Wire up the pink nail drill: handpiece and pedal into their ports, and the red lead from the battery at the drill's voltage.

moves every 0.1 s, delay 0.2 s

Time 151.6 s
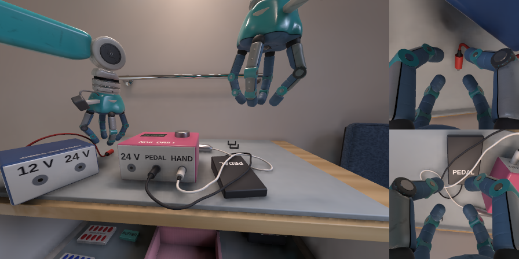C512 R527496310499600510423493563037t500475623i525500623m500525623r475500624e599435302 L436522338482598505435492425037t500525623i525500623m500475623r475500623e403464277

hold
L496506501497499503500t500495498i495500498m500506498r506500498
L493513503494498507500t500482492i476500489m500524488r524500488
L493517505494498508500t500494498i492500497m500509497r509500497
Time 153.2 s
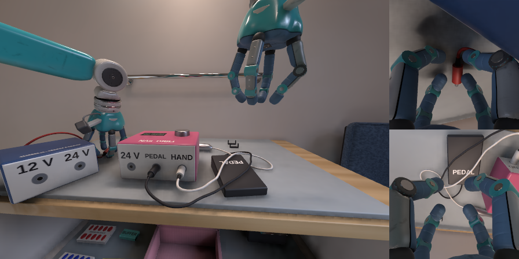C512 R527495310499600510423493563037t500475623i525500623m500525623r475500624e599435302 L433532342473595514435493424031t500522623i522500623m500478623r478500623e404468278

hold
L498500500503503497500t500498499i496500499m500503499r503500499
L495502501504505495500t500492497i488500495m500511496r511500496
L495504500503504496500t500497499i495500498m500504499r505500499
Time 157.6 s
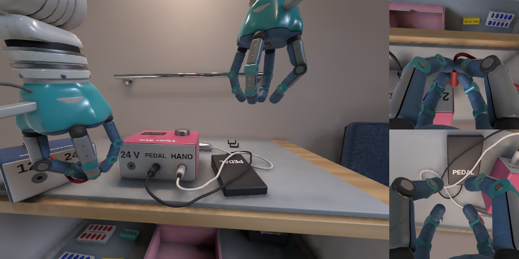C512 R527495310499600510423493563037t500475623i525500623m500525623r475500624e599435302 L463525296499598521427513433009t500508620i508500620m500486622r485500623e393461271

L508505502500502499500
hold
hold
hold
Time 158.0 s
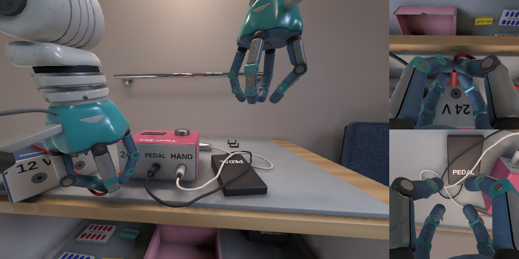C512 R527495310499600510423493563037t500475623i525500623m500525623r475500624e599435302 L467528296501598521425515436009t500508620i508500620m500486622r485500623e395464273

hold
hold
hold
hold
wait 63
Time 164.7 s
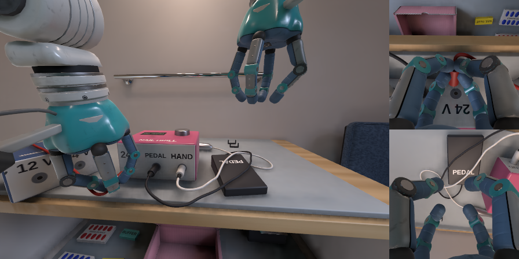C512 R527495310499600510423493563037t500475623i525500623m500525623r475500624e599435302 L467528296501598521425515436009t500508620i508500620m500486622r485500623e395464273

hold
hold
hold
hold
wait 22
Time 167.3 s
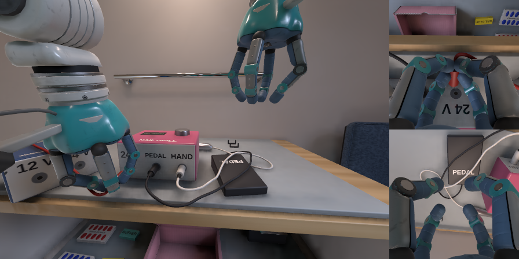C512 R527495310499600510423493563037t500475623i525500623m500525623r475500624e599435302 L467528296501598521425515436009t500509620i508500620m500486622r485500623e395464273

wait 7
L501498503498500500500
L501498506497499500500
L500498508496498500500
L500498507495498501500
L500498507496498501500
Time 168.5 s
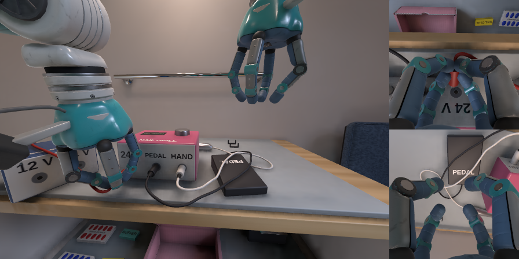C512 R527495310499600510423493563037t500475623i525500623m500525623r475500624e599435302 L467528299501599517426512434009t500509620i508500620m500486622r485500623e396464273

L500497508497499500500
L500497509498499500500
L500498510501499500500
L501498510508500500500
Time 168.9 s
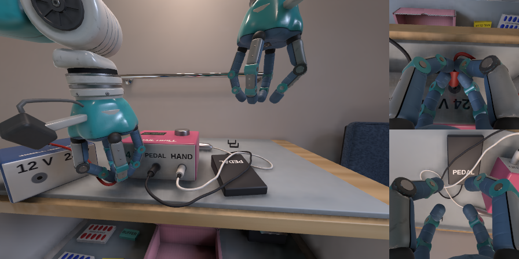C512 R527495310499600510423493563037t500475623i525500623m500525623r475500624e599435302 L467528302500599511427508432009t500509620i508500620m500486622r485500623e398465275

L502498510513500499500t500492496i487500493m500519490r521500489
L502497508510500499500t500490494i485500491m500521487r523500487
Lt500488492i484500489m500523485r526500484
Li483500489
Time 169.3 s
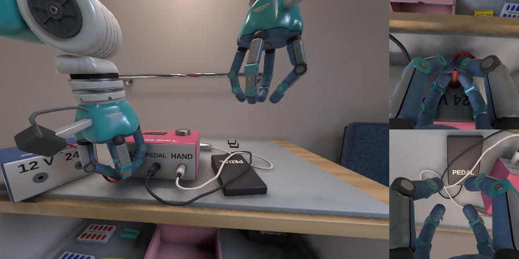C512 R527495310499600510423493563037t500475623i525500623m500525623r475500624e599435302 L467528305500597522427516433010t500510621i507500620m500487623r484500624e397465275

Lt500487492i484500489
hold
L501498502
hold
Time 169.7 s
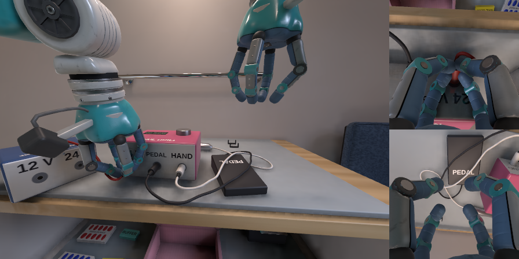C512 R527495310499600510423493563037t500475623i525500623m500525623r475500624e599435302 L467528306500597523427516433010t500510621i506500619m500487623r484500624e397465274

L501498499
L501498497
Lt500490494i487500492m500519488r524500486
Lt500491495i490500494m500517490r521500488
Lr521500488
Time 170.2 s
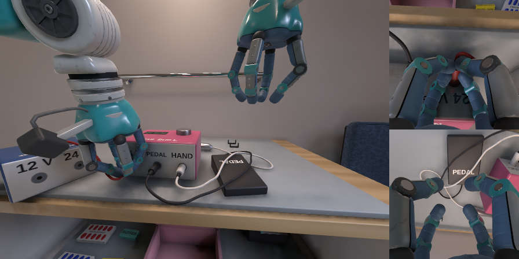C512 R527495310499600510423493563037t500475623i525500623m500525623r475500624e599435302 L467528305501597524427517433009t500509621i503500618m500487623r484500624e397464274

Lt500493497i494500497m500516491r520500489
Li495500497
Lt500497498i500500499m500511493r515500492
Lt500505501i509500503m500501498r504500497
L501498500t500510502i515500505m500494500r497500499
L500499500t500510502i515500505m500493501r496500499
L499501498501503500500t500508502i512500504r495500500
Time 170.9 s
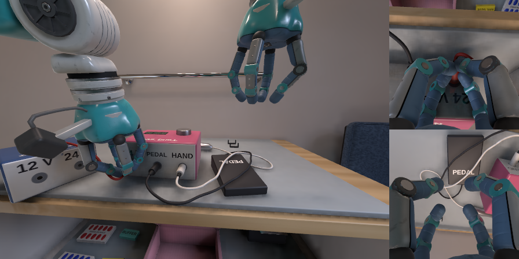C512 R527495310499600510423493563037t500475623i525500623m500525623r475500624e599435302 L467528305501597524427517433012t500511621i506500619m500486622r484500623e397464274

L498503497503505500500t500506501i505500501e497500498
hold
Lt500506502r500500501
Lm500501500r501500500
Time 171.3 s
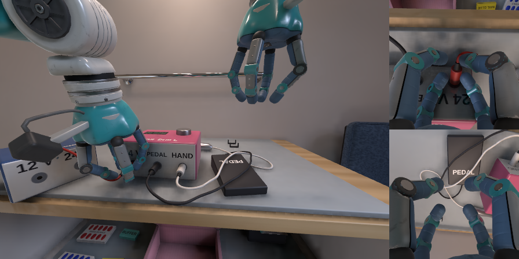C512 R527494310499600510423493563037t500475623i525500623m500525623r475500624e599435302 L467528305502596526425519437024t500517622i520500623m500480623r479500623e396464274

Lt500499502i496500500m500505500r505500500
Lt500497501r501500500
Lt500497501i496500501m500506500
Lt500496500i495500500m500505499
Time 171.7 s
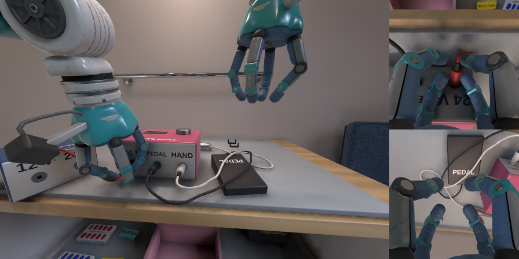C512 R527494310499600510423493563037t500475623i525500623m500525623r475500624e599435302 L466528305502596526424518437020t500516623i517500623m500483623r481500624e396464274

Lt500499500i498500499m500502499r503500499
Lt500493497i490500495m500511495r513500495
Lt500488493i484500490m500519489r521500490
Lt500488493i485500491
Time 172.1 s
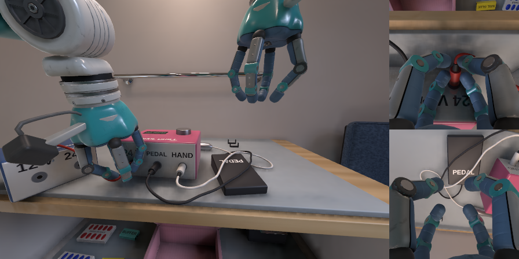C512 R527494310499600510423493563037t500475623i525500623m500525623r475500624e599435302 L466528305502597526424518437014t500513623i512500622m500486623r483500623e396464274

Lt500491495i492500496m500516492r515500493
Lt500491495i492500495m500517491r516500492
Li491500495r517500491
Lm500518490
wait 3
L500500500
L500500505
L500499510t500490494i490500494m500519489r518500490
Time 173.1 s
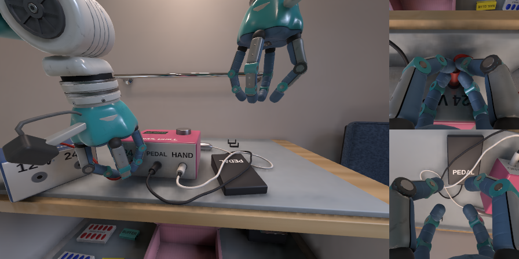C512 R527494310499600510423493563037t500475623i525500623m500525623r475500624e599435302 L466528305502596526424518437012t500511622i507500620m500486623r485500623e396464274

L501499510t500488493i487500492m500521487r520500488
Lt500487493i485500491m500523486r522500487
Lt500487492i484500489m500524485r523500486
hold
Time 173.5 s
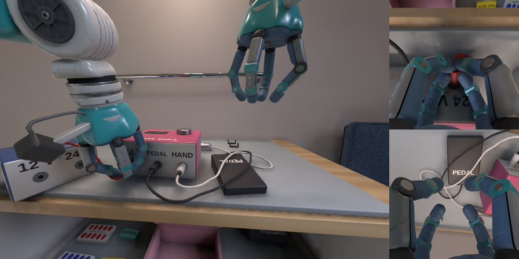C512 R527494310499600510423493563037t500475623i525500623m500525623r475500624e599435303 L466528307502597525424518437010t500510621i508500620m500487623r485500622e397464274

hold
hold
hold
hold
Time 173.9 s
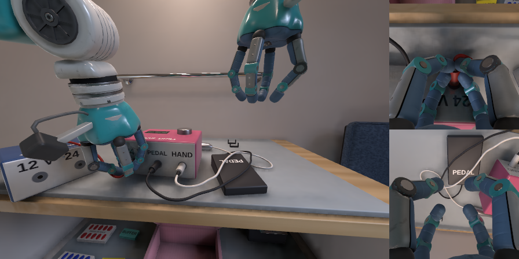C512 R527494310499600510423493563037t500475623i525500623m500525623r475500624e599435302 L466528307502597526424518437010t500510621i507500620m500487623r485500622e397464274

hold
L502499503501500507500
L503499506502500515500
L504499507502500518500
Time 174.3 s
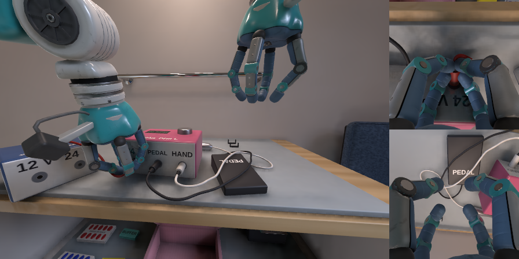C512 R527494310499600510423493563037t500475623i525500623m500525623r475500624e599435302 L467528308498597526424515437008t500508620i507500620m500487623r485500623e399464275

L505499507502500518500
L505499506503500518500
L505499505503500517500
L504499504502500511500
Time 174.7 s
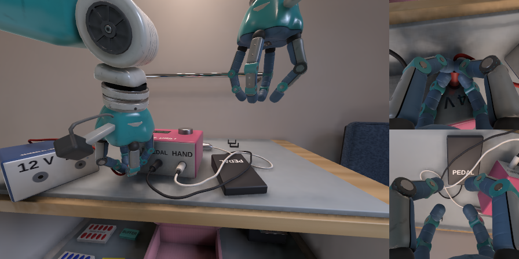C512 R527494310499600510423493563037t500475623i525500623m500525623r475500624e599435302 L467528309471592528422495437008t500508619i508500620m500487623r485500623e414460280

hold
hold
hold
hold
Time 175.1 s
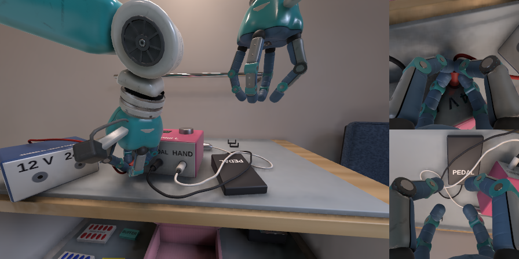C512 R527494310499600510423493563037t500475623i525500623m500525623r475500624e599435302 L467528310463588529423488437007t500508619i507500620m500487623r485500623e419459282

hold
L500498498500500492500
L498497495499500485500e471500493
L497497494498501482500t500492496i487500492m500521487r520500488
L497498494498500482500t500491495i485500490m500523485r522500486
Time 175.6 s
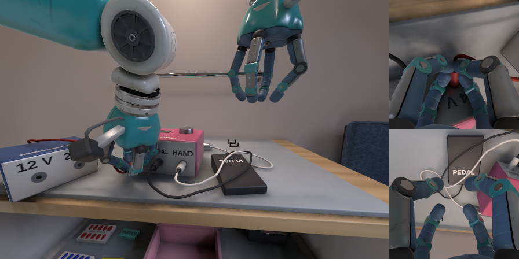C512 R527495310499600510423493563037t500475623i525500623m500525623r475500624e599435302 L467528310473592529422497437008t500508619i507500620m500487623r485500623e413460280

L497498495498500482500t500490494i484500489m500524484r523500485
L497498495499500483500r523500486
L497498493499500489500
L498498491
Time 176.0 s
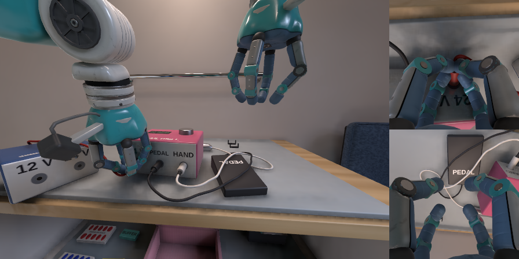C512 R527495310499600510423493563037t500475623i525500623m500525623r475500624e599435302 L467529308499596527424516438008t500507619i507500620m500486623r485500623e399464275

L499499489
L499499487
hold
Lt500495498i491500494m500518490r516500491
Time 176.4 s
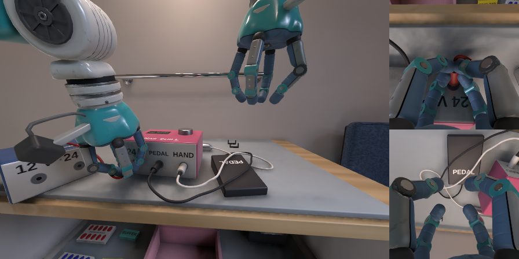C512 R527495310499600510423493563037t500475623i525500623m500525623r475500624e599435302 L466529305502597526424518437008t500507619i507500620m500486623r485500623e396465273

hold
Li490500494
L500498499t500494497r517500491
R499499500t500503501i496500500m500495500r505500500
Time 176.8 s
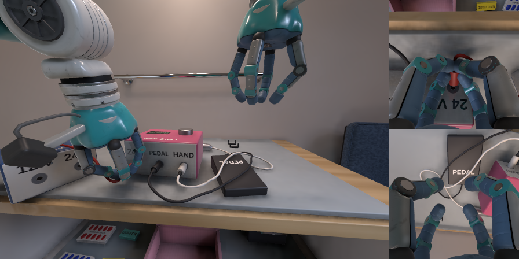C512 R527495310499600510423493563037t500475623i525500623m500525623r475500624e599435302 L466529305502597526424518437008t500508620i508500620m500486623r485500623e396465273

R492501504500498501500t500511501i488500500m500488500r513500500
R482503508501495502500t500511501i488500500m500487500r513500500
R471505514502492503500t500506499i494500499m500495499r504500498
R463506518502490504500t500514493i481500490m500480490r520500489
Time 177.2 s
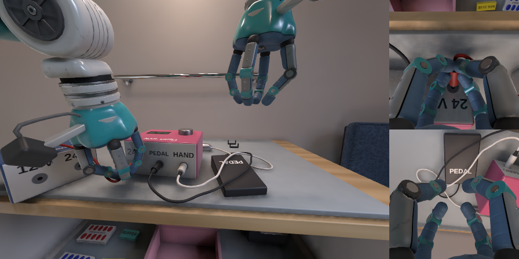C512 R523496312497599510421492560020t500483624i517500624m500517624r484500624e596436304 L466529305502597526424518437008t500508620i508500621m500486624r485500623e396465273

R458507520502489505500t500504500i496500500m500496500r503500500
R456509521502489506500t500511494i484500491m500484491r516500491
R455509521502488506500t500515490i478500484m500477483r522500484e468511512
R455508521501488506500t500505498i493500497m500492496r507500497
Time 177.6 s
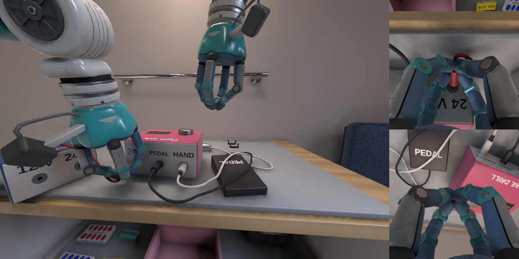C512 R505500321489599511413485547002t500492621i507500621m500507621r493500621e582441311 L466529305502597526424518437008t500508620i508500621m500486624r485500623e396465273

R455508522501488506500t500498502i501500502m500500501r499500502
R455509522501488506500t500498501i502500501r498500501
R456508521501488506500t500497501i504500502m500504501r496500502
R458508520501489506500m500503501
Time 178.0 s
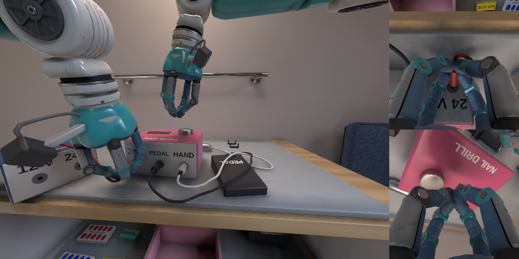C512 R484504330479597509407477530004t500491622i508500621m500508622r492500621e566448315 L466529305502597526424518437008t500508620i508500621m500486624r485500623e396464273

R465506517501491505500t500499501m500502501
R474505513501493504500i501500501
R486509507e487509500
R496512501500499501500e497504500
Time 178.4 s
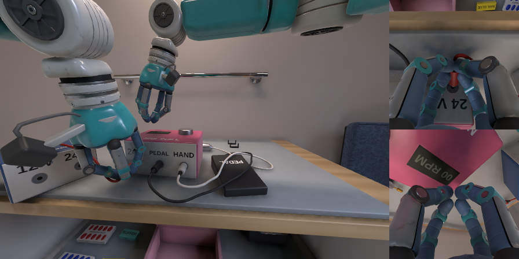C512 R468508338471595506406470516009t500489623i511500623m500511623r489500623e553455316 L466529305502597526424518437008t500508620i508500621m500486624r485500623e396465273

R500513499e502506501
R501511499
R501507499 L500499499
hold
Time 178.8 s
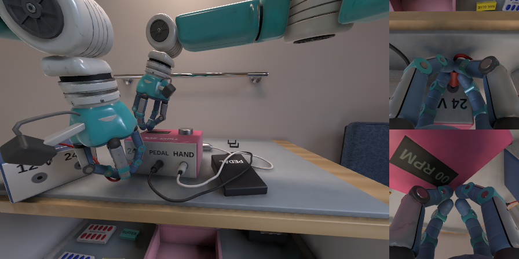C512 R467514339470595505406469515007t500490622i511500623m500511623r489500623e552458316 L466528305502597526424518437008t500508620i508500621m500486624r485500623e396464273

hold
Rt500497502
hold
Rt500496503
L500498500499500500500
Rt500495503 L500498502496500501500
Rt500494503 L500498502494500501500
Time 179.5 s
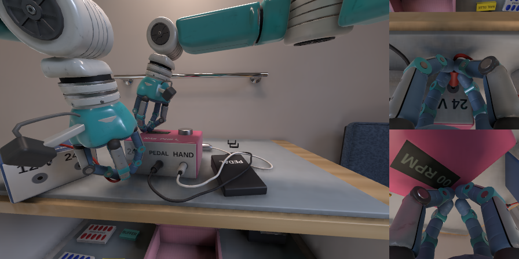C512 R467514339470595506406469515006t500492622i511500623m500511623r489500623e552458317 L466529305502597526424518437008t500508620i508500621m500486624r485500623e396465273

L501497502494501500500
Rt500493503 L501497505495501500500
L501497509
Rt500492503 L502497510502500500500
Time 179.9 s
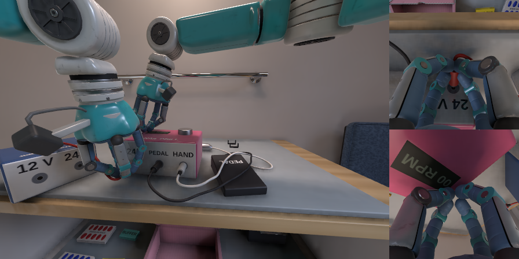C512 R467514339470595506406469515006t500492622i511500623m500511623r489500623e552458316 L466528306502598518424513437008t500508620i508500621m500486624r485500623e398465274

Rt500492504 L502498510506500499500
R500503499500500500500t500492504 L502498509507500499500t500492495i487500491m500521487r520500488
R500503498t500491504 Lt500490495i484500490m500523486r522500487
L501497506t500489493i483500488m500525484r524500485
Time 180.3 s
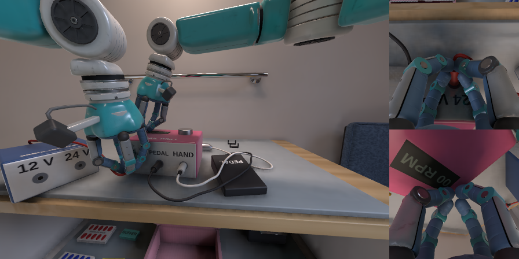C512 R467514339470595506406469515007t500491622i511500623m500511623r489500623e553458317 L467528309502598520424514437008t500508620i508500621m500487623r485500623e398465275

hold
Rt500491504 Lt500489493i482500488
L501497504
L500497504501500496500
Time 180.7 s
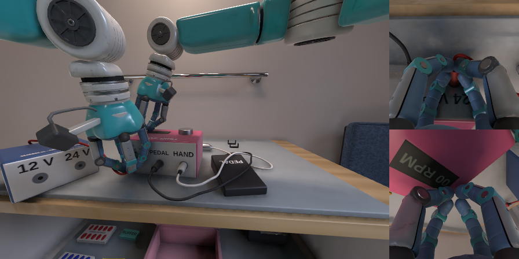C512 R467514340469595507406469515007t500491622i511500623m500511623r489500623e553458317 L467528309502598521424515437008t500507620i508500621m500487624r485500623e398465275

Rt500490504 L499498505500500488500
L498498506499500483500e476510487
L498498507499500482500e476513486
L498498507499499481500e475517484
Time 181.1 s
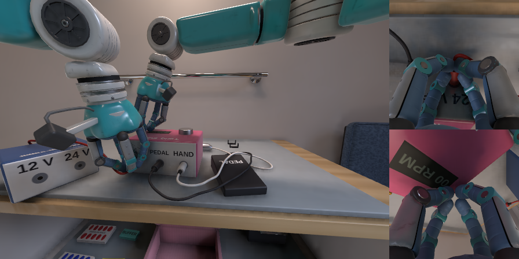C512 R467514340469595507406469515008t500490623i511500623m500511623r489500623e553458317 L467528310513597520426523437007t500507620i508500621m500487624r485500623e392468272

Rt500490504 L497499506499499481500
L497498506499499486500
L498498505500499493500
hold
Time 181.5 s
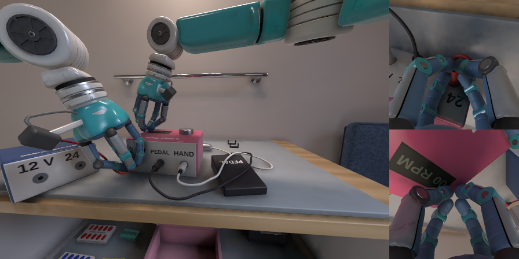C512 R467514340469595507406469515008t500489623i511500623m500511623r489500623e553458317 L466528311538591516434539436007t500507620i508500621m500487624r485500623e383475265

hold
L499498502
L499498500
hold
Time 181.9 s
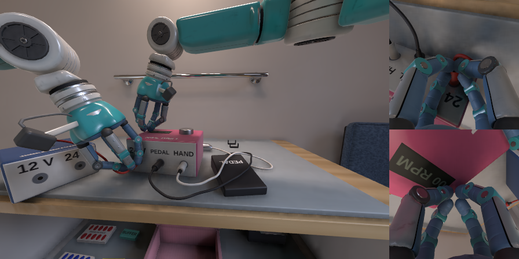C512 R467514340469595507406469515008t500489623i511500623m500511623r489500623e552458316 L466528311541590516435541436007t500507620i507500621m500487624r485500623e382475265

L499498500
Rt500490505
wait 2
R500505497
R500507497t500489504 L500498502
L500498504501502500500
L500498506501503501500
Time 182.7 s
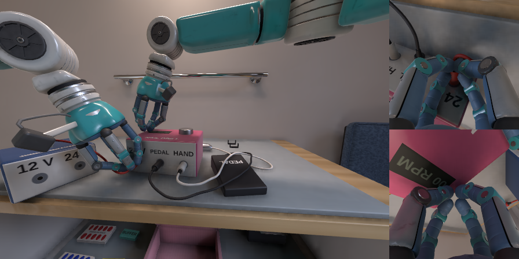C512 R467514339469595506406469515008t500490623i511500623m500511623r489500623e553458317 L466528310541590516436541436007t500507620i507500621m500487624r485500623e382475265

L502498507502502507500
L504498506504500514500
L504498506505500517500
L505498506505500518500
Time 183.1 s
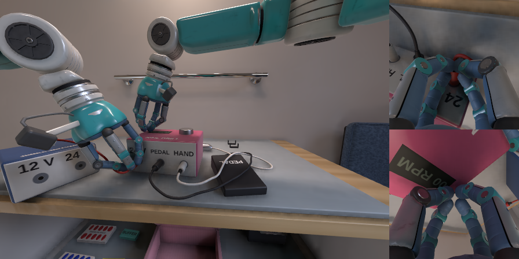C512 R467514340469595507406469515007t500490623i511500623m500511623r489500623e553458317 L466528311534593515430536438007t500507620i507500621m500487624r485500623e386472268

L505499505505500518500
L504499505505500516500
L503499505504500510500
R499506496t500488504
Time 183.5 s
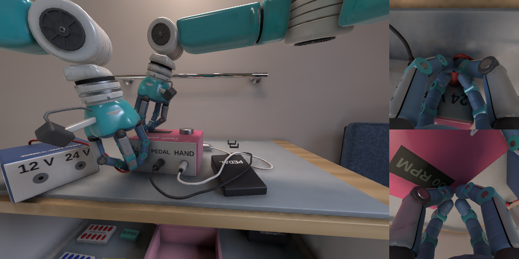C512 R467514340469595507406469515007t500490623i511500623m500511623r489500623e553458317 L467528312508598520422519440007t500507620i507500621m500487623r485500623e397466274

hold
hold
L501498502
L500498500
